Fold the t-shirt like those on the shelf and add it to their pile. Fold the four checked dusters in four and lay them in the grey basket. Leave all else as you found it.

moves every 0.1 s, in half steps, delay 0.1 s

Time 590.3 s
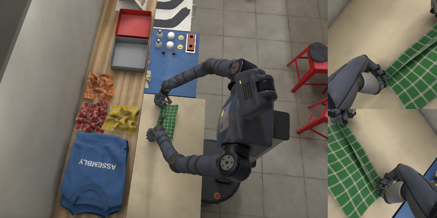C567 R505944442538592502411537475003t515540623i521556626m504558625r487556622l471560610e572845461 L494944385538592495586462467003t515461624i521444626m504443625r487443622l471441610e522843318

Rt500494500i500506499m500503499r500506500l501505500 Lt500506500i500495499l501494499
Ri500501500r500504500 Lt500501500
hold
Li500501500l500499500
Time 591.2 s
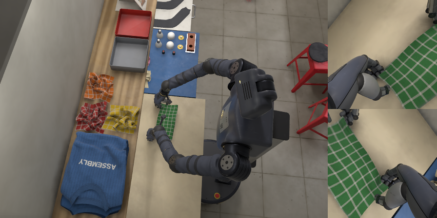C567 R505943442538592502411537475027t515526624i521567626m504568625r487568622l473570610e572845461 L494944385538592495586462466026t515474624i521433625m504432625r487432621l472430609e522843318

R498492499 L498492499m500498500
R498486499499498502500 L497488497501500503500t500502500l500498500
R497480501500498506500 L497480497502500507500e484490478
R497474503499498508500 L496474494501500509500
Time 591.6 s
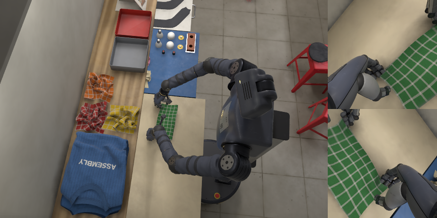C567 R504941441538593502411537474030t515524624i521569626m504569625r487570622l473572610e572844462 L494942385537593495587463466031t515476624i521430625m504430625r487430621l472428609e521843316

R494470504499498510500 L496468494501500509500
R494468504497498509500 L494468494503500510500
R497470503497498509500 L493470496503502510500
R497472503499498508500 L494472494502502507500
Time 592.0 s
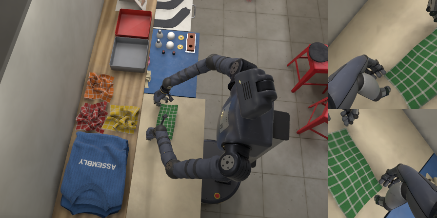C567 R503935442531595501409530472030t515524624i521569626m504570625r487571622l473572610e576842466 L492935384530595497589470466031t515476624i521430625m504430625r487430621l472428609e517841310

R495476502500498506500 L496476494502500507500
R495482502498498506500 L497484497
R497490501 L498492499501500503500
hold
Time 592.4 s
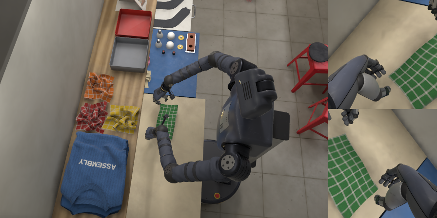C567 R502930443526597501408525471030t515524624i521569626m504570625r487571622l473572610e579840469 L491930383526597498590475465031t515476624i521430625m504430625r487430621l472428609e516839305

R500500500
hold
hold
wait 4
L502500501e507506498
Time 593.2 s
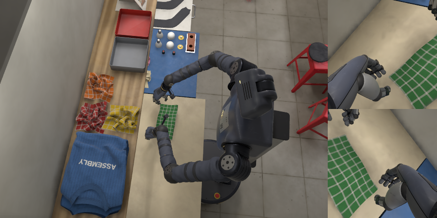C567 R502930443525597501408524471030t515524624i521569626m504570625r487571622l473572610e579840470 L491930383525597498590476465031t515476624i521430625m504430625r487430621l472428609e516839305

Le521522494
Le534532493
Le540536495
Le541534497
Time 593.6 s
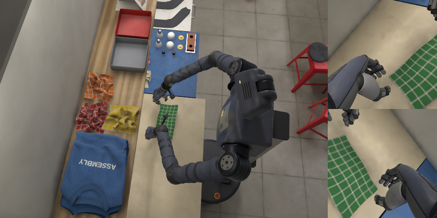C567 R502930443525597501408524471030t515524624i521569626m504570625r487571622l473572610e579840470 L491930383525597498590476465031t515476624i521430625m504430625r487430621l472428609e520843304

Le542534502
Le545532505
Le545530509
Le545526511
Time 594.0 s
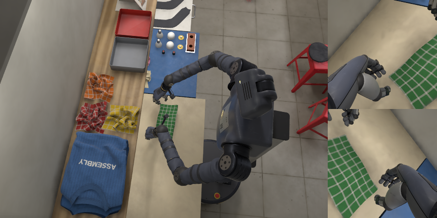C567 R502930443525597501408524471030t515524624i521569626m504570625r487571622l473572610e579840470 L491930383525597498590476465031t515476624i521430625m504430625r487430621l472428609e529851304

L501502498e537520510
Le519510506
hold
hold
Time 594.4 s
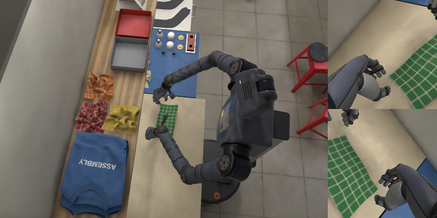C567 R502930443525597501408524471030t515524624i521569626m504570625r487571622l473572610e579840470 L491930383525597498590476465031t515476624i521430625m504430625r487430621l472428609e537855306

hold
B503500495
B510500482
B520499464
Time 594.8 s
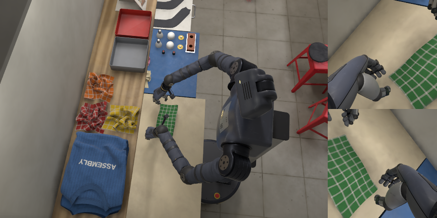C567 R502930443525597500407524471030t515524624i521569626m504570625r487571622l473572610e579840470 L491930384525597498590476464031t515476624i521430625m504430625r487430621l472428609e536855306

R499504504 L496502505 B529499450
B534498444
R496502505 B534498444
B530499450
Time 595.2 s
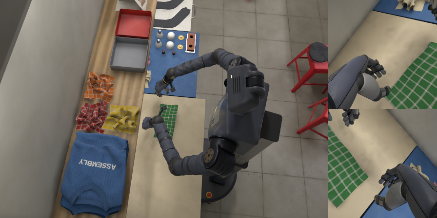C567 R505930460525597497404524484031t515524624i521569626m504570625r487571622l473572610e585840475 L485930402524597495584476452031t515476624i521430625m504430625r487430621l472428609e519855319

B522499464
R504496495 B511500480
L504496495
R502496494
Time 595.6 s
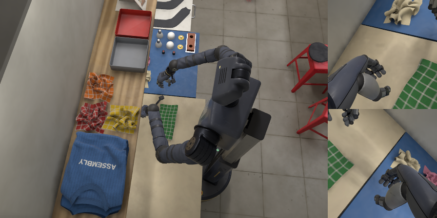C567 R507930474525597494403525495031t515524624i521569626m504570625r487571622l473572610e589839479 L481931419524597491578476443031t515476624i521430625m504430625r487430621l472428609e505855332

R501498496 L501498496
hold
L497502501
hold
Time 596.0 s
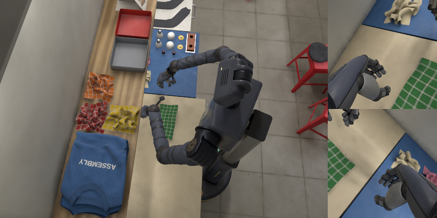C567 R508930472525597494403524495031t515524624i521569626m504570625r487571622l473572610e589840479 L482930417524597492578476443031t515476624i521430625m504430625r487430621l472428609e506855331

hold
hold
R503500491499506502500t500496500i500504499m500504500r500503500l500504500 L503500499502506501500t500503500i500497500m500497500r500496500l500497500
R506500481499512502500i500504499 L503500499502512501500
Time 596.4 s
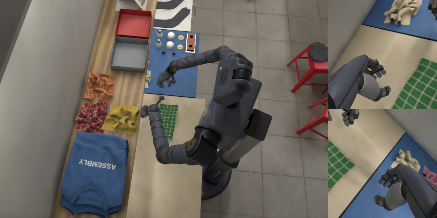C567 R508930473525597494403524496031t515524624i521569626m504570625r487571622l473572610e589840479 L482930418524597492578476442031t515476624i521430625m504430625r487430621l472428609e506855331

R510500476499516502500i500503500m500503500 L503500499502516501500
R511500474499518504500 L505500498503516503500
R510500470498520506500 L507498498505518504500
R511498468498520506500 L507498498504520501500
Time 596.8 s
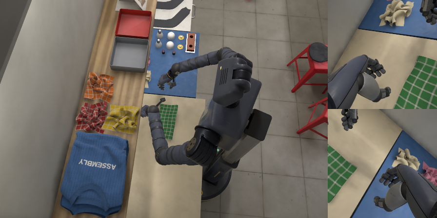C567 R510930468522597490403522506038t515520624i521573625m504573625r487573622l473576610e594841477 L483930418521597491572478434037t515479624i521427625m504427625r487426621l472425609e504855329

R514500465499522504500 L505500498504522501500
R514502465499524504500 L505500498506524502500
R513502462501524504500 L504500499506524500500
R514500460500524506500 L505500498506524500500
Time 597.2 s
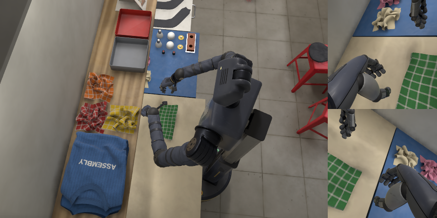C567 R512930460516598486404519523038t515520624i521573625m504573625r487574622l473576610e600845472 L484930417518598491560482422037t515479624i521427625m504427625r487426621l472425609e502854326

R514500460500526506500 L508500496506526500500
R514500458500526506500 L509498499506526500500
R512500458501526504500 L507498498506526500500
R512502460501526504500 L507500498506526500500
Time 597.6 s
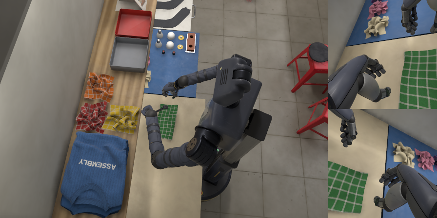C567 R515930451508598484410514541038t515520624i521573625m504573625r487574622l473576610e607851462 L485930417517598492544486411037t515479624i521427625m504427625r487426621l472425609e499852324

R512502460500526506500 L508500496504526499500
R514502460500526506500 L506500496504524499500
R512502458502526505500 L508502496504526499500
R513504456502526505500e519516432 L509504499507526498500
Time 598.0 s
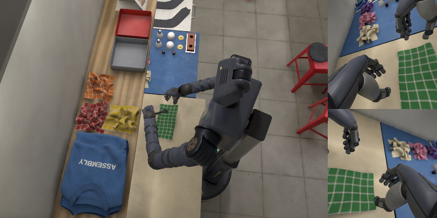C567 R517930442501598483419511558038t515520624i521573625m504573625r487574622l473576610e613856449 L487930416515599493525489404037t515479624i521427625m504427625r487426621l472425609e495850323

R513506456502528505500e516514429 L511504499507528498500
R513508456502530505500 L511508498505530498500
R514510454502530505500 L511510498505530498500
R514512452504528506500e506506434 L511510498506530496500
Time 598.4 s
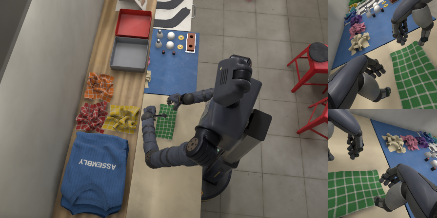C567 R520931433493599485434507574038t515520624i521573625m504573625r487574622l473576610e617859432 L489931416515599494504493400037t515479624i521427625m504427625r487426621l472425609e492847324

R512512453504528506500e498504455 L511510498508528496500
R508512458502526505500e491504465 L511512498505526498500
R504512463502524505500e487504477 L512512496503524497500
R503512467503520503500e482506483 L511510498505522498500
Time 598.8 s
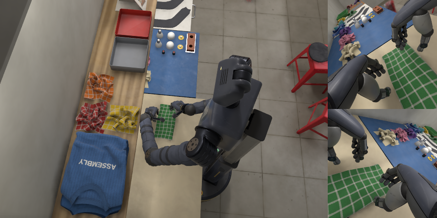C567 R522934423486599490451502587038t515520624i521573625m504573625r487574622l473576610e616860421 L492934415516599495482498402037t515479624i521427625m504427625r487426621l472425609e492847328

R501510473503518503500e482506485 L513512498503520497500
R498510474503516503500e481506483 L513510498503516499500
R498512476502514501500e479506482 L513510498503514499500
R497512478502514501500e478504484 L512510496501514498500
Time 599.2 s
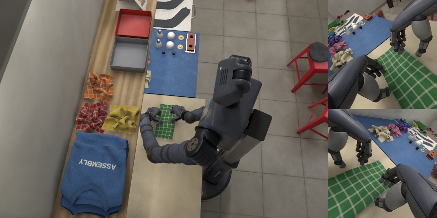C567 R522936417482598495464499593038t515520624i521573625m504573625r487574622l473576610e613861417 L494936415517598495468501405037t515479624i521427625m504427625r487426621l472425609e494848331

R496510482501512503500e479504488 L513508498501514498500
R497508484501510503500e482504492 L513508500503512499500
R498506487502510501500e484504490 L509508499503508499500
R499504489e489502488 L507506498501506498500
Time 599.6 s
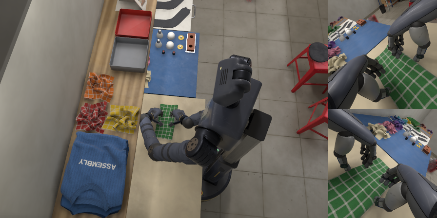C567 R521939413481598498473497596038t515520624i521573625m504573625r487574622l473576610e608862414 L497938414518598495458503409037t515479624i521427625m504427625r487426621l472425609e496849334

R500502494500502500500e494500492 L504504499
R501502498500502500500
hold
hold
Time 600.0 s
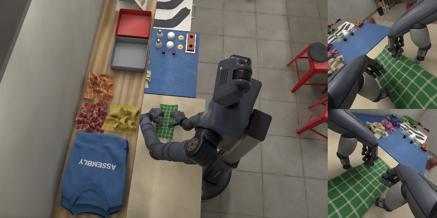C567 R521939411481598499476496597038t515520624i521573625m504573625r487574622l473576610e607862412 L498939414519598495456504410037t515479624i521427625m504427625r487426621l472425609e497849335

R500504500 L500504500
R500510500 L501510498
R500514500 L501514498
R500516500 L500516500
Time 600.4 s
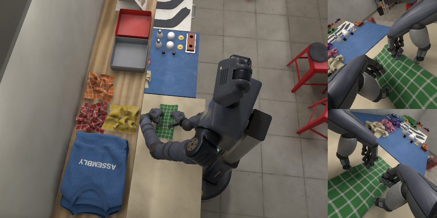C567 R521941411481598499476496597038t515520624i521573625m504573625r487574622l473576610e606862412 L498941414519598495456504410037t515479624i521427625m504427625r487426621l472425609e497849336

R500516500 L499514502
R500514500 L499514502
R500512500 L502512501
R500510500 L500510500
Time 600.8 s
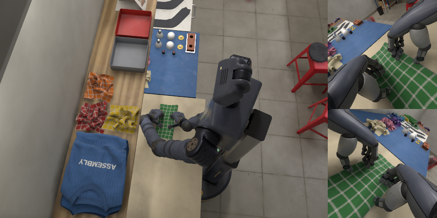C567 R521944411481598499476496597038t515520624i521573625m504573625r487574622l473576610e605863412 L498944414519598495456504410037t515479624i521427625m504427625r487426621l472425609e500850339

hold
L500502500
R500500500r500497500l500498500 Lt500498500i500502500m500501500r500502500l500502500
Rt501508499i500496499m500498500r500494500l500494500 Lt500493499r500506500l500505500
Rt501516497i500492498m500496499 Lt501486497i500505499m500503499
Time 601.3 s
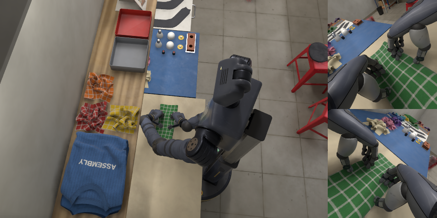C567 R521945411481598499476496597038t515520624i521573625m504573625r487573622l473575610e604863412 L498945414519598495456504410037t515479624i521427625m504427625r487426621l472425609e501850341

Rt502522495i500489498m500495499 Lt501482496i500507499m500505499l500504500
Ri500491499m500495499r500498500l500498500 L500500500t501484496i499508499m500505499r500503500
Rt501510497i500493499m500495499r500497500l500497500 Lt501489497i499507499m500505499r500503500l500503500
Rt500501501i500497500m500496500r500496500l500495500 Lt500496500m500504500r500504500l500504500
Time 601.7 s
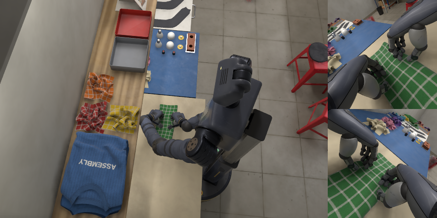C567 R521945411481598499476496597011t517540620i521563623m504568624r487568622l473570610e604863412 L498945414519598495456504410014t516462621i521434624m504432624r487432621l472430609e501850341

Rt498484505i500506502m500500501r500501500l500501499 Lt500502501i500501500r500504500l500504500
Lt499505503r500504500l500504500
Rt499489503i500504501m500500501r500501500l500501500 Lt499504502r500503500l500503500
Lm500501500
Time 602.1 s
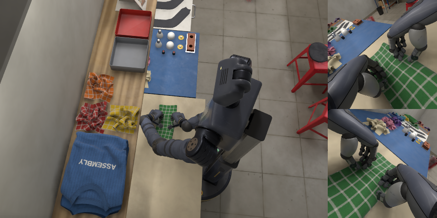C567 R521945411481598499476496597019t515531623i521565625m504566625r487567622l472568609e604863412 L498945414519598495456504410008t516460621i520438624m504436624r487437621l472435609e501850341

Rt500503500m500501500r500494500l500494500 Lt500502501i500500501r500502500l500502500
Rt500508499i500497500m500499500 Lt500503501i500499501m500501501
Rt501513497i500495499m500498499 Lt500501501i500500501r500502500l500502500
Rt502517495i500491498m500496499 Lt500496499i500503499m500502500r500502500
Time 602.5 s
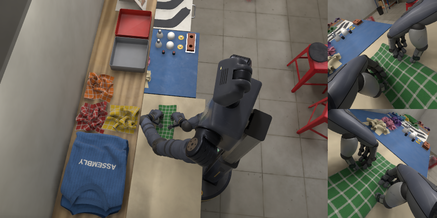C567 R521945411481598499476496597020t515531624i521565625m504566625r487563622l472564609e604863412 L498945414519598495456504410012t516463623i520437625m504437624r487439621l472437609e501850341

Rt502516494i500491497m500495498r500498500l500498500 Lt500493498i500505499m500503500r500502500l500502500
Ri500493498 Lt501487495i500508498m500505499r500502500
Rt500506498m500497500r500498500l500498500 Lt501488495
Ri500496499m500498500 Lt501489496i500506498m500504498r500502500l500502500
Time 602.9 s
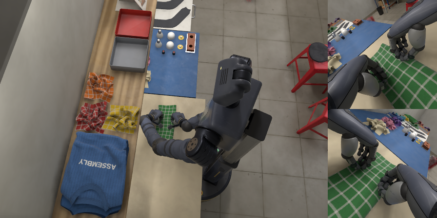C567 R521945411481598499476496597000t517547619i521557623m504561623r487560622l472562609e604863412 L498945414519598495456504410002t516458621i520442624m504440625r487441621l472439609e501850341

Rt498488505i500503502m500501502r500496500l500497500 Lm500503499
Rt498491505i500501502m500498502r500494500l500495500 Li500506498m500503499r500502500
Rt499493504i500500501r500494500 Lt501493497l500502500
Rt500500502i500497501m500496501r500494500l500495500 Li500507498m500502500r500502500
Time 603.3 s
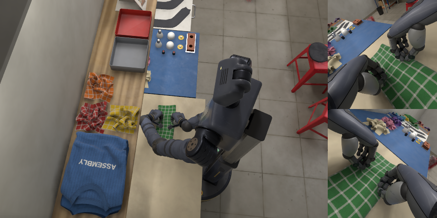C567 R521945411481598499476496597005t515540623i521559625m504560625r487556622l472559609e604863412 L498945414519598495456504410000t516452620i521443624m504444623r487443621l472441609e501850341

Rt500504500i500496500m500495500r500494500l500495500 Lt501493497
Rt500505500i500496500m500495500r500494500l500495500
Rt500506500i500494500m500494500l501495500 Lt501492497i499507498m500502500r500501500l501501500
Rt500505500i500495500m500495500l501496500
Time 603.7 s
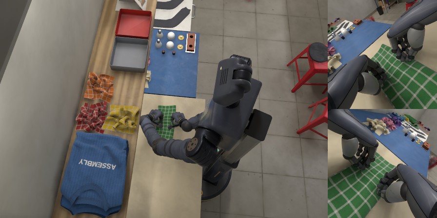C567 R521945411481598499476496597000t515541624i521555625m504555625r487549622l472553609e604863412 L498945414519598495456504410000t516452620i521443624m504445623r487444621l472443609e501850341

Ri500494499m500495500 Li499508498r500502500
Rt500505499m500498499 Lt501491496i500509497m500502499l500502500
Rt501511496i499492497m500497498
Rt502520492i498488495m501496497 Lm500502499r500501500
Rt503525490i498485494m501493497
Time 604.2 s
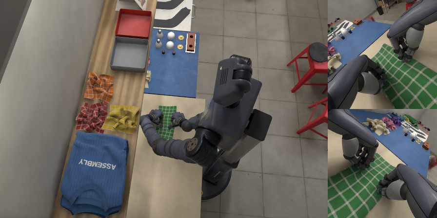C567 R521945411481598499476496597000t514544625i521552626m504550625r487547622l473549609e604863412 L498945414519598495456504410000t516452620i521444625m504446623r487446622l473445609e501850341

hold
hold
Ri498484494
hold
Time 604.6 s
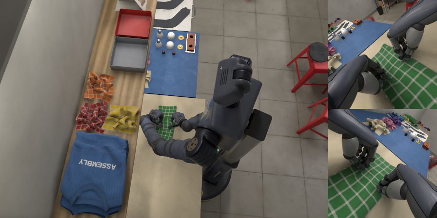C567 R521945411481598499476496597000t514546624i521552626m504550625r487547622l473549609e604863412 L498945414519598495456504410000t516452620i521444625m504446623r487447622l473445609e501850341

hold
Rm500493497
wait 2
Rm501493497
R500498500t505524491 L500498500
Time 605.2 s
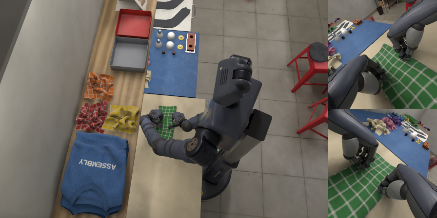C567 R521945411481598499476496597000t512545625i517553626m503550625r487547622l473549609e604863412 L498945414519598495456504410000t516452620i521444625m504446623r487447622l473445609e501850341

R500492500 L500492500
R500488500t505520492i502486494m501496497r500503500l499502501 L500488500t501494498i499506498m501500500r500499500l500498500
R500488500t504501498i503498499m501507500r500508500l498509501 L500486500t500508502i499496500m500491502r500490501l499491501
R500492500t503484500i503515500m500519500r498524500l498521501 L501490498t500524504i500485501m500484502r500485500l500483501
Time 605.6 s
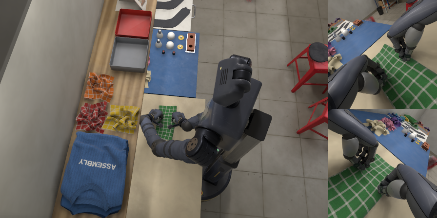C567 R521943411481598499476496597000t512546625i518553626m503550625r487548622l472550610e605863412 L498943414519598495456503410000t516452620i521444625m504446624r487446622l473444609e500850339

R500496500t502474500i501521500m500520501r499525500l500523500 Lt499529504i500483501m500484501r501481500l500481500
R501498498i501518500m501514499r501519500 L500500500502502501500i500485500m500486500
R501498498502498501500t500484499i501512499m501511499r502509499l501509499 L501500498i500493500m500492500r500491500l500492499
R499498497503498499500t500494499l501506499 L501498498502502501500
